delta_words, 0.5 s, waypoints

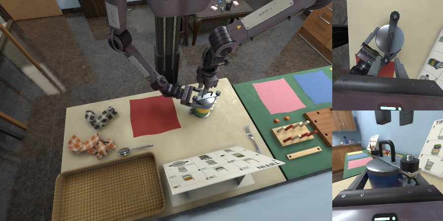R 215 724 498, 95 0 -30, -30 0 -95, 95. L 185 618 486, 0 100 0, 34 0 -94, 33. Base. Camera 844, 1 86 51, 100 -1 0

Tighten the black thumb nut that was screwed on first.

R right 0 ccw 1 close 5 L right 22 up 2 away 6 ccw 52 B500500500
